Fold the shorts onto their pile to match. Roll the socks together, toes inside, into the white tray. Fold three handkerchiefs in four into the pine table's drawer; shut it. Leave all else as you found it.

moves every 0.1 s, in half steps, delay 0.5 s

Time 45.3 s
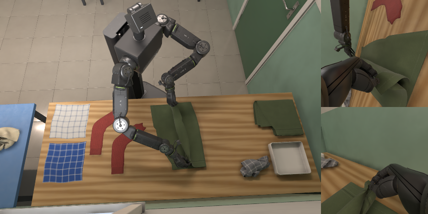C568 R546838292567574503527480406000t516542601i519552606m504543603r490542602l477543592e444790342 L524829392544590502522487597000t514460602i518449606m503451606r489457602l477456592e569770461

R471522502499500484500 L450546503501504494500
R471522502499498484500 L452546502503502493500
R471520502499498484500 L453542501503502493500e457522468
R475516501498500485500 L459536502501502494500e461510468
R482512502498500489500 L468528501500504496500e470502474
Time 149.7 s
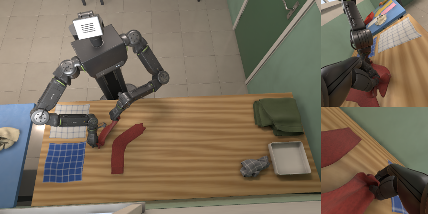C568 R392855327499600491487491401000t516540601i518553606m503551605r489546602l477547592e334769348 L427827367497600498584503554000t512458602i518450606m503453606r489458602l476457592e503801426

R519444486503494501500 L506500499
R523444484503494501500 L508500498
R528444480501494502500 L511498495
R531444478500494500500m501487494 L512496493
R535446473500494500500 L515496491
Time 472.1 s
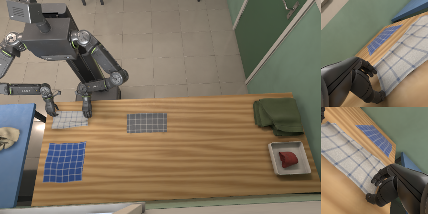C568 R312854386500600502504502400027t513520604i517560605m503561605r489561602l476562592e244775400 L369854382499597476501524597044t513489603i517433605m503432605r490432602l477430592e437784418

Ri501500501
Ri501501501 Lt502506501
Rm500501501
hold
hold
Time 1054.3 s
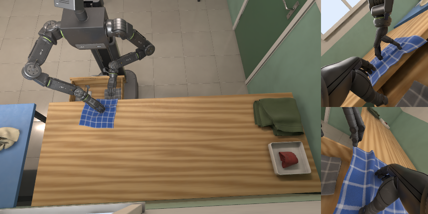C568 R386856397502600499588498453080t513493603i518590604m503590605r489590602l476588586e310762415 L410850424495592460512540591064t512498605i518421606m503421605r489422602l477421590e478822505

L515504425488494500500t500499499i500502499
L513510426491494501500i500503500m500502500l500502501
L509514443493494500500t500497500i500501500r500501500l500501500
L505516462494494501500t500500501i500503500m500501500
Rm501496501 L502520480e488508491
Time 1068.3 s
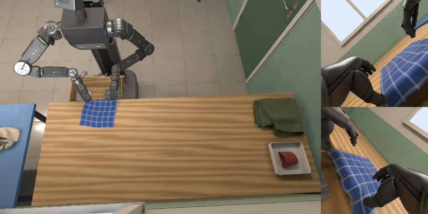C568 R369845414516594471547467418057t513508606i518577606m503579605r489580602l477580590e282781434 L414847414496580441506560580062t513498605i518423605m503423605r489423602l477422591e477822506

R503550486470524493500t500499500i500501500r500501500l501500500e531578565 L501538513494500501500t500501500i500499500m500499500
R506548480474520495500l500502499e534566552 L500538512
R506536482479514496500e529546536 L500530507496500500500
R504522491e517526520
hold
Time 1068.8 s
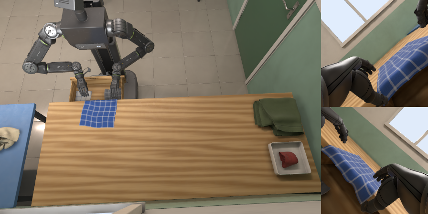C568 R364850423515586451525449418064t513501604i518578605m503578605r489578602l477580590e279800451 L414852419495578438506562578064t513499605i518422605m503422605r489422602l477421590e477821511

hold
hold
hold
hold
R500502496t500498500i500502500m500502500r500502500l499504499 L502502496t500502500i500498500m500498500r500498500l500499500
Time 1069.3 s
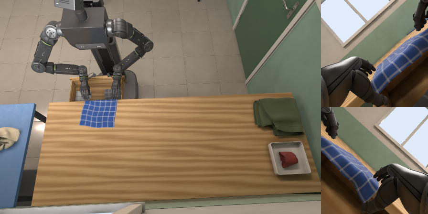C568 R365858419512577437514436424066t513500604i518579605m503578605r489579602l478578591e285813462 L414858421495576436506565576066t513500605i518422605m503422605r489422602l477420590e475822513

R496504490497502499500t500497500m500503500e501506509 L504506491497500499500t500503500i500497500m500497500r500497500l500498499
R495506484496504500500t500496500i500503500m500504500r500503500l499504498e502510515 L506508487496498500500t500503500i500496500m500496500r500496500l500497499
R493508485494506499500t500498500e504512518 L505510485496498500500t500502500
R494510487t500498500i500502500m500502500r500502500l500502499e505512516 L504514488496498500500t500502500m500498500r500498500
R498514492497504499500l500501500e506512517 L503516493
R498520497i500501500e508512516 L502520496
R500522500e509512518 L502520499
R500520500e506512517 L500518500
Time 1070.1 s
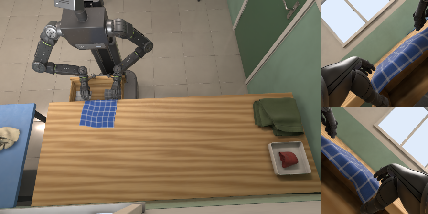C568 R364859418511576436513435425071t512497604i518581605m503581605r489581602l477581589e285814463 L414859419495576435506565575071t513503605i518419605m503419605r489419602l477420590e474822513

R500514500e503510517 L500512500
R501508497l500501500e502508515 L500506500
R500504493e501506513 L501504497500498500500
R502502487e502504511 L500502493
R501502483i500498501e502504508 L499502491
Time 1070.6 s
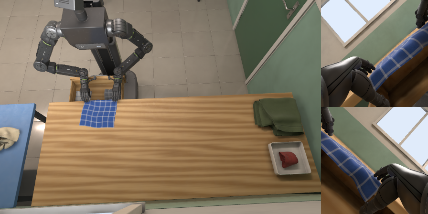C568 R363862416510575434511434426075t512495604i518583605m503583605r489583602l476583588e286816466 L415862417495574433505567574075t512505604i518417605m503417605r489417602l477417588e473823511

R501502478i500497501m500498501e502504508 L501502490
R500502477m500497501e503504505 L501502490i499502501
R500502477 L501502490
R500502477i500497501 L500500488m500502501
R501504478i500496500 L500500488i500503501
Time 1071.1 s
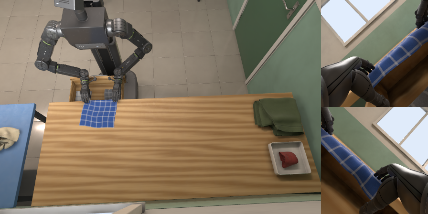C568 R364864414510574434511433426077t512495604i518585605m503585605r489583602l477582589e287818470 L415864417496574433505567574076t512505604i518416605m503416605r489417602l477417588e472824511

R501504478m500496500 L501502490i500503500
R500504481 L502502492i500503500
R501504486i500496501 L501502494i500503500m501502500
R499504491 L501502494
Rm500497501
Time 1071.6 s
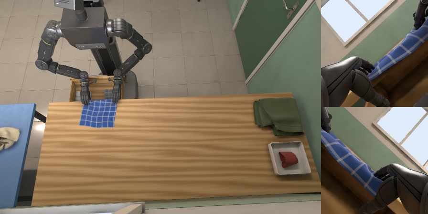C568 R364864410510574434511433426076t512495604i518584605m503584605r489583602l477582589e288819470 L415864415496574433505567574076t512505604i517416605m503416605r489417602l477417588e471825510

Lm500502500
hold
Ri499496501
Rm500496501
Li501502501
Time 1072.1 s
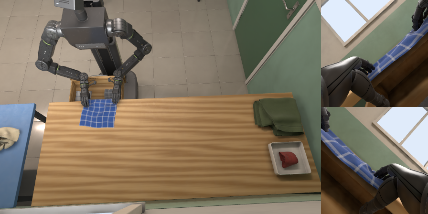C568 R364864407510574434511433427075t512495604i518583605m503583605r489583602l477582589e288819469 L415863413496574433505567574075t512505604i517417605m504417605r489417602l477417588e471825509

R499504503
R499504506 L501502502
R498504508i500496501
R499502510 L501500502i500503500
R499498510m500495500 L500496500
R501494509i500495501 L502492499m499501500
R500488507m500495500 L502488499
R500486507m500496500e495502515 L502486499
R500486507i500499500m500499500e495502519 L500486500i500498500m500499500
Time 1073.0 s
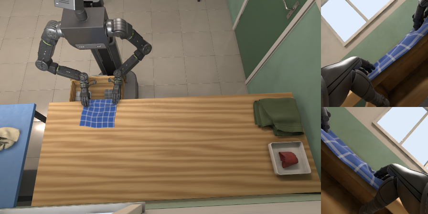C568 R364864408510574434511433427076t512495604i517584605m503584606r489583602l477582589e288819469 L415863413496574433505567574075t512505604i518416605m504417605r489417602l477417588e471825509

Ri500503500m500503500e497504518 L500490500
R499492503i500504499
Rm500503500
R500498500
hold
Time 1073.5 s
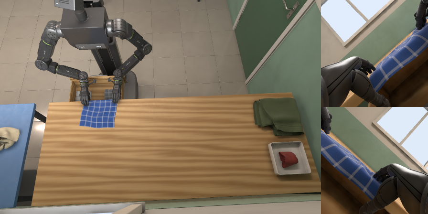C568 R364862409509575435511434426071t512495604i517579606m503579605r489583602l477582589e287819472 L415861413496574433505567574074t512505604i518419605m503418605r489417602l477417588e472825509

hold
hold
hold
L498500501
hold
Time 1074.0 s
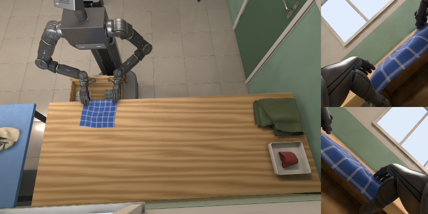C568 R364861409510575434511434426075t512495604i517583605m503583606r489583602l477582589e287819473 L415861413496574433505567574075t512505604i518417605m503417605r489417602l477417588e472825509

hold
L499498503
hold
hold
hold
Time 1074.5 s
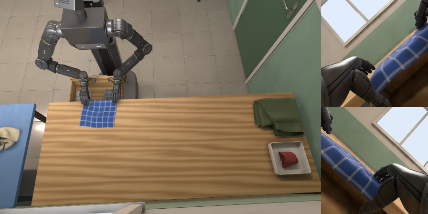C568 R364861409510575434511434426075t512495604i517583605m503583606r489583602l477582589e287819473 L415861413496574433505567574075t512505604i518417605m503417605r489417602l477417588e472825509

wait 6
R501492513t500503501i500498501r500498500l500499500 L496492509500502500500t500498500i499501500m500501500r500501500l500501501
R504482526503498501500t500511502i500494501m500498500r500497500l500498501 L493482519503502501500t500493501i499503501m500502500r500503500l500503501
R508474535t500504500i500496500m500496500e490498522 L490472525504502500500t500496500i500504500m500504500
R507464534506496501500t500511501i500494501m500497500r500496500l500498501e490498530 L489464523507502500500t500496501i500502500m500501500r500505500l500503501
R506452517510498501500t500495499i500501500r500498500 L491452508511502498500t500501499i500499499m500502500r500501500
R501438494515498502500t500500499i500497500m500495500r500495500l500496501 L493440488515502498500t500497500i500503500m500505500r500504500l500503502
R499432468518500503500t500497499i500500499 L494434464518502498500t500499499i500504500r500504500e511504446
R496432448521500504500i500499499m500495500r500495500l500497501 L494438445521500499500t500496500i500505500m500505500l500504502e508508425
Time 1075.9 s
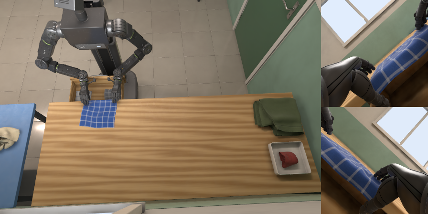C568 R364860411510575435512434426071t512498605i517581606m503583606r489582602l477580590e287819473 L414860414495575434505567574072t513503605i517418606m503418605r489418602l477419589e472824510

R496452437518500503500t500503500i500498500m500496500 L494456433519500500500t500496500i500504500m500504500r500504500
R496474432515502502500i500496500m500496500r500496500l500497501 L496476425516498499500t500495500i500504500m500504500r500504500l500504501
R497490427511502503500i500495500 L497490419513498499500t500496500i500504500l500502500
R497496422510502501500t500503500m500497500r500497500l500497500 L500494413511498498500t500497500i500502500m500501500r500503500l500503500
R499496418507502500500i500496500e517490447 L500496408509498499500t500499500i500501500m500502500l500500499
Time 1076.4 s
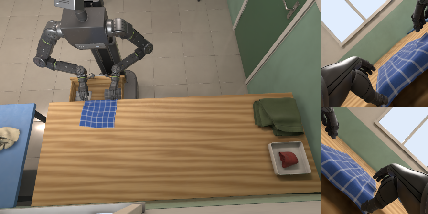C568 R365850413509581441513441421062t513502605i517576606m503576606r489576602l477576591e284817475 L413850414495580440506560580063t513498605i518423606m503424605r489423602l477423591e474823507

R498498417507502500500t500503500i500496500m500497500r500497500l500497500 L501498406507498500500t500499500i500501500m500501500r500503500l500503500
R499498414508504502500t500503500l500498500 L501498406507498500500t500494500i500504500m500502500l500502500e478496415
R499498414510504501500i501497500m500497500r500497500l500498500 L502500405509498499500t500496500m500504500r500503500l500503500e477490413
R498506409510504501500t500503500 L503504402511496498500t500499500i500501500m500501500e473486414
R500514408510502501500t500503500i500498500m500497500r500498500l500498500 L502512400512496500500t500495500i500503500m500503500r500503500l500502500e467484417
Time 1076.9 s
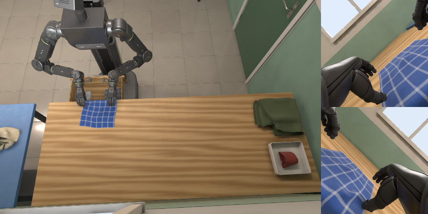C568 R364844398507587451514450414054t513505605i517572605m504571606r489571602l477572592e286815465 L412844398497587450506550586052t513493605i517428605m503428605r489429602l477428592e472826490

R499524414510502501500t500503500i500498500 L500520408510496501500t500499500i500502500m500502500
R500532427512502500500t500504500 L499528423510498501500t500497500m500501500
R499532453t500508499i500494499m500497499 L500530451507498500500t500492499i500505500m500504500
R501530478t500501500i500499500m500500499 L500528477t500500499i500501500m500501500
R500526496501502502500t500500499i500501500 L501526494t500501500m500501500
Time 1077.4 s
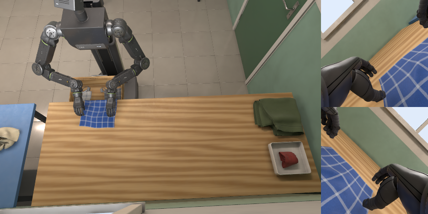C568 R364845378505590458512457410046t513509605i518567605m504567606r489567602l477569592e292812452 L412845376498590457504543590045t513489605i517431605m503432605r489433602l477431592e466824469

R498524501t500498500m500501500 L501522502
R500516500 L501516502
R501510497500500500500 L500508500
R500508493 L502506496t500501500
R502508487 L503506493
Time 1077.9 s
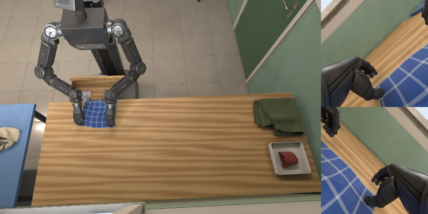C568 R364851366505593463511463408035t513515604i518563605m504564605r489566602l477568592e297812447 L412851363499593463503537593035t513483604i517436606m503435605r489434602l477432592e461823461

R504508483t500497501 L504504491t500502500
R505508481 L504504491t500503500
R502508477t501496501 L505504490
R503508475t501495501 L505504490
R503508475 L505504490t500503501
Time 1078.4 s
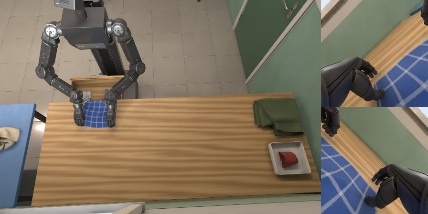C568 R364854366504593463511463408037t512515604i518565605m504565605r489566602l477568592e298813447 L412853363498593462503538593038t512485604i517434605m503435605r489434602l477432592e460823461

R506508475t501495500e514496484 L505504490
R504510476t501495500 L506504491t499503501
R502510477t502495500 L506506491
R502510480 L506506491
R502510485t502497501
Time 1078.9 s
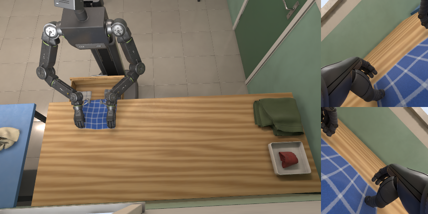C568 R365853362504593464511464407037t512515604i518565605m504565605r489566602l477568592e300812445 L413853361498593463503537593039t513486604i517434605m503435605r489434602l477432592e460823460

Lt498503500
hold
Rt502498501
Rt502499501
Lt498503500
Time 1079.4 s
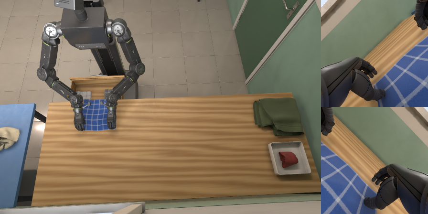C568 R366853357504593464511464407041t512512604i518565605m504565605r489566602l477568592e303811441 L414853359498593463503537593039t513487605i517434605m503435605r489434602l477432592e460822458

hold
R500512500t502499500
R499512503 L502506499
R500506504 L502500499
R499496503 L503490501
R498484501497500499500t502496500m500501500 L502480503t498503500r500499500
R499474503494498499500 L502472511497500499500
R498470520493498500500t500497500i500502500m500502500r500501500l500502500 L500470526493502500500t501500500i500498500m500498500r500498500l500498500
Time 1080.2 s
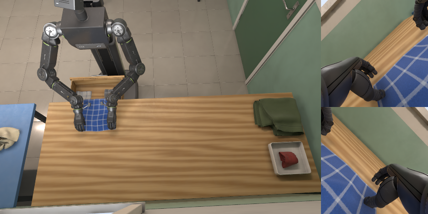C568 R366853356504593464511464407040t513513605i518565605m504565605r489566602l477568592e303811441 L414853359498593462503538593040t513487605i517434605m503435605r489434602l477432592e460822458

R495474545490496499500t498500500 L501474547490504499500
R493480572490496499500t498499500i500503500m500503500r500503500l500503500 L500480568488504500500t501500500i500497500m500497500r500497500l500497500e532510548
R491484595489494497500r500502500e448508553 L498486588488504500500
R489488608490494499500t500498500i500503500m500503500r500503500l500502500e447506559 L498490600489504502500t501502500i500497500m500497500r500497500l500498500
R491492611490494499500e449506562 L499494604491504501500i500498500
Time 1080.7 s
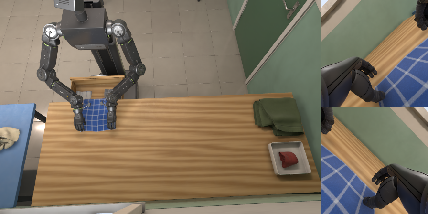C568 R366851356504593463511463408042t514511604i518565605m504566605r489566602l477568592e301811442 L414850359499593462503538593043t511490605i517434605m503435605r489434602l477432592e461822459

R493498610490496499500t500497500i500503500m500503500r500503500l500503500e459508563 L497496603491502501500t500504500i500497500m500497500r500497500l500498500
R496500604489496497500 L496500601491502501500l500498500
R496500601489496497500t500496500i500503500m500503500r500504500l501501500 L495502599489502502500t500504500i500497500m500497500r500497500l501499500
R496502601490498499500l500502500 L495502599489502502500
R498502600490498499500t500496500i500504500m500503500r500504500l500503499 L497502598488504500500t500503500i500497500m500496500r500497500l500497499
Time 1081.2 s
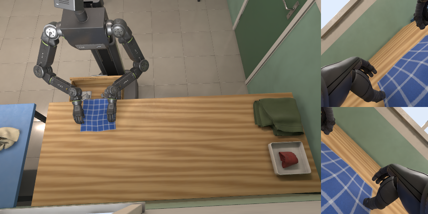C568 R364847373507590456514456411047t513509605i518569605m504569605r489569602l477571592e291812452 L414846375497589455505545589047t512490605i517431605m503431605r489430602l477429592e469825473

R499504597489498497500e476504557 L496504596488504500500e518492586
R498506593486496497500t500497500i500504500m500504500r500503500l500503499 L496506592487504501500t500503500i500496500m500496500r500496500l499495499e515488585
R499510585485498498500 L497512586485502502500t500503500e508488585
R497526575482500497500t500497500i500503500m500504500r500503500l500504498 L498528577482500502500t500504500i500496500m500497500r500496500l500497499e496490585
R497550563479502496500l500503499 L499550564479496501500i500498500e482494582
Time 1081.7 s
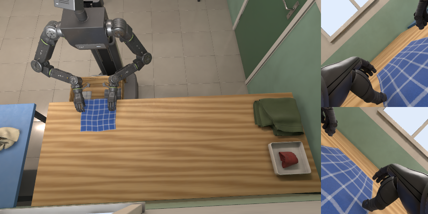C568 R363846392509586450515449415054t513506605i518573605m503573605r489574602l477574592e285814463 L413846394496586449506551586054t513494605i518427606m503427605r489427602l477427592e472826488

R497562544479504496500t500498500 L500564545479496501500
R499562524482506497500 L499564522480496503500
R500548507486506497500 L499548506485498502500
L500528500491498501500
R502510499497502499500 L500510500
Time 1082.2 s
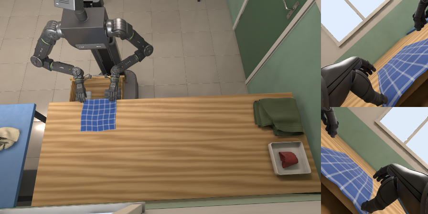C568 R362848411511581442515441421062t513502605i518577605m503577605r489577602l477578591e281815475 L412847412494580441507560580063t512498605i518423606m503423605r489422603l476421590e474824507

R500502500
hold
hold
R500498493498502501500 L500500493
R501498486 L502498487
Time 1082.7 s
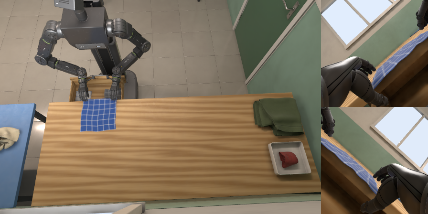C568 R362859415511572432511431428066t513500605i518578605m503579605r489579602l477580590e285819482 L412858417495572431505569572066t512500605i518422606m503422605r489421603l477422590e469825514

R501498478497502499500 L501498478497498499500
R500498474497502499500 L501498476496498500500
R499498472496502500500 L502498473496496500500
R499496472496504500500 L502498473496496500500
R500496477494504499500 L502496477496496500500
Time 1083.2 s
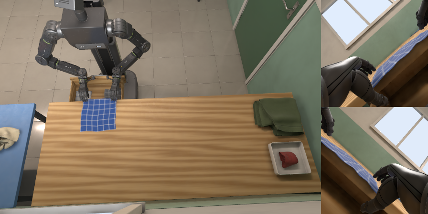C568 R362859415510572431511431429066t513500605i518578605m503579605r489579602l477580590e285819482 L412858416495572430505570572066t512500605i518422606m503422605r489421603l477422590e469825514

R500496481494504499500t500501500m500499500l500499500 L501496483496498500500t500499500r500501500
R501494490494502499500i500499500 L501492490494498501500t500496500i500501500m500501500
R501490497494502499500t500501500i499500500r500499500 L500490496493498500500t500499500l499500500
R500484500493502500500t500505500i500497500m500498500 L501486502493496500500t500497500r500501500
R499480503493504500500t500502500i500498500r500498500l500499501 L501482502493496500500t500493500i500504500m500503500r500502500l500501500
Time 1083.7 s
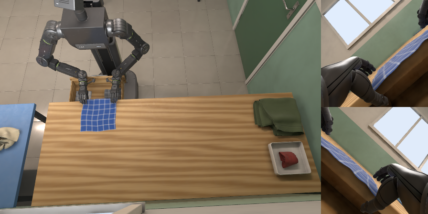C568 R362858409509570429509429430066t513500605i518578605m503579605r489579602l477580590e287820480 L413858411497570428503572570066t512500605i518422606m503422605r489421602l477422590e467826511

R499480503493502500500t500508500i500496500m500497500r500498500 L502480503493498500500t500501500i500499500m501500500
R499482503494502499500t500501500i500498500l500497501 L502480503494498501500t500496500i500502500m500502500r500506500l500503501
R499484503t500505500i500497500r500497500l500497501 L500484504t500494500i500504500m500503500r500507500l500503500
R500484504t500512499i500493500m500495500r500492500l500493501 L500486504t500491500i500506500m500504500
R500486504t500501500i500499500m500499500r500495500l500497501 L500488504t500501500i500501500m500502500r500501500l500498499
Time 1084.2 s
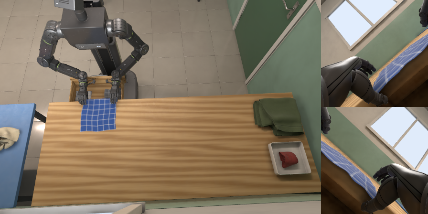C568 R361857407508567426508426433062t513503605i518577605m503577605r489578602l477579590e288821479 L413856409498567425502575567063t513498605i518422606m503422605r489422602l477423591e466827510

R500490504498500501500t500507500i500496500m500497500r500493500l500494500 L500490504t500499500i500499500r500501500l499499499
R501494502t500494500i500502500m500499500r500501500l500502500 Lt500503500i500500499m500501500r500498500l499496499
Rm500499500r500502500 Li500501500
Lt500501500
Ll500499500
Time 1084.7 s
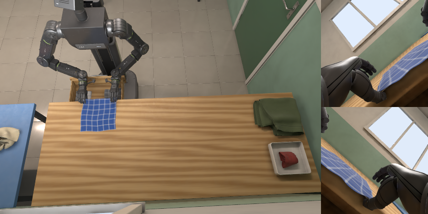C568 R361853407507565424506424435048t513511604i518571605m503573605r489572602l477573592e288821479 L413853409499564424500577564051t513491605i518428606m503426605r489429602l478430593e466827511

Rt500499500
Rt500501500 Ll500499500
R499498503t500503500i500499500r500495500l500495500 L499498503r500504500l500502499
R499496503502500499500t500508500i500496500m500498500l500494500e496496493 L499496503502500499500t500495500i500502500m500502500r500505500l500503499
R499494503t500504500m500496500r500497500l500497500 L499494503t500499500i500501500r500502500l500498499
R501492502503500501500t500505500m500498500r500497500l500497500 L501494502i500500499m500501500r500502500l499500500
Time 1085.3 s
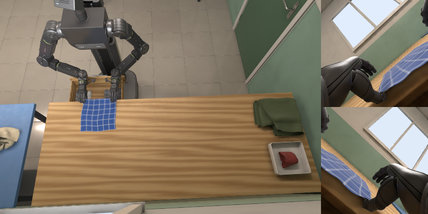C568 R361852408507565424507424436053t513506604i518572605m503572605r489572602l477574592e288821480 L413852410499564423500577564053t512493605i518428606m503427605r489427602l477428593e466827511

R501494502503500501500t500501500i500498500m500499500l500499500 L501494502503500501500t500497500i500502500m500502500r500503500l499503500
R501496502504500500500i500499500r500496500l500497500 L501496502504500500500t500499500i500501500m500502500r500502500l500502500
R498500501506500501500t500505500i500497500m500498500r500496500l500497500 L501498502504500500500t500496500i500505500m500505500r500505500l500504500
R498502501506500501500t500501500i500498500r500498500l500499500 L501502502504500500500t500496500i500505500m500505500l500503500
R498502501506500501500t500504500i500495500m500495500r500496500l500496500 L500504500504500500500i500505500m500505500r500506500l500504500
R500502500504500500500t500504500i500495500m500495500 L500504500506500501500t500496500i500505500m500505500l500504500
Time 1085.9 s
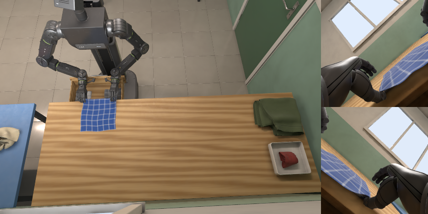C568 R361851408507565425507424435044t513512604i518568605m504569605r489567602l477569592e287820479 L413851410499565424501576565050t512492605i518429605m503429605r489431602l477429592e466827512

R500504500504500500500i500495500r500495500l500496500 L500504500504500500500t500496500i500505500m500505500r500505500l500504500
R501504502504500500500t500504500i500495500m500496500l500496500 L501504502504500500500t500495500i500505500m500505500l500504500
R501504502t500504500i500495500m500496500r500495500l500496500 L499504503504500500500t500495500i500505500m500505500r500505500l500504500
R500504504503500501500t500504500i500495500m500496500l500496500 L500504504t500495500i500505500m500505500l500505500
R500504504503500501500t500504500i500494500m500496500r500495500l500495500 L500504504503500501500t500500499i500505500m500505500r500505500l500505500
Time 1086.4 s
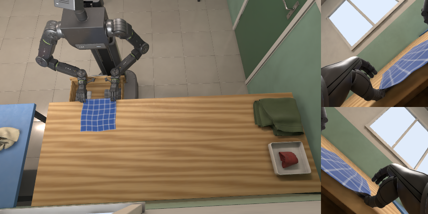C568 R361851408507568427507427432037t513515605i518564605m504566605r489562602l477565592e287820479 L413851410499568426501574568039t513487605i517435605m503435605r489438603l477435592e466827512

R499504506503500501500t500504500m500496500 L500504504i500505500m500505500l500505500
R500504507503500501500t500504500i500495500m500496500r500495500l500495500 L501504506503500501500i500505500m500506500r500504500l500505500
R500504507t500504500i500496500m500496500r500497500 L500504507t500499500m500502500r500503500l500504500
R500504507503500501500t500505500i500495500m500496500r500496500l500495500 L501504509502500499500t500494499i500502499m500501499r500504500l500504500
R500504507t500505500m500496500r500497500 L500504507502500499500t500498501i500502500m500503500
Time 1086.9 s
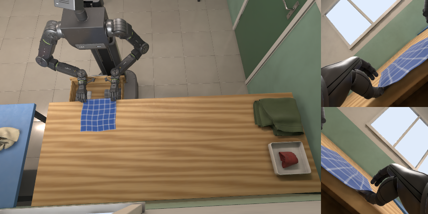C568 R361853408507570429507429430024t513521605i518557605m504560605r489556602l477559592e287820479 L413853410499570429501571570026t513481605i517442605m503443605r489444603l477441592e466827512

R500502507t499505500i500494500m500496500r500495500l500494500 L500502507t500495500i500505500m500505500r500506500l500506500
Rt499505500i500494500m500496500r500495500l500494500 L500502504t500496500i500503500r500506500l500506500
R500500504t500505500i500494500m500496500r500494500l500494500 L500500504t500494500i500505500m500505500r500506499l501506500
Rt500505500i500493499m500496500r500494500l500494500 Lt500495500i500505500m500505500r500506499l501506500
Rt500505500i500494498m500495500r500494500l500494500 Lt500496500m500505500r500506500l500506500
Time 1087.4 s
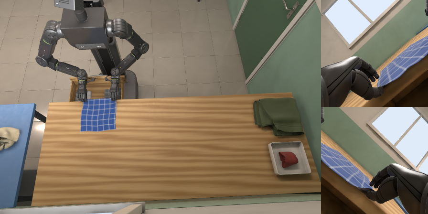C568 R361854409507572431507430429012t513527605i518550606m504554605r489550602l477552592e286820479 L413854411499571430501570571019t513479604i517448605m503448605r489450603l476448592e466827513

Rt500506499m500495500r500495500 Lt500495500i500505500m500506500
Rt500508499m500495500 Lt500495500i500505499m500506500
Rt500507499m500495500 Lt500495500i500505499
Rt500504499m500494500 Lt500495500i500505498
Ri499499500m500493499 Lt500494500i500504499
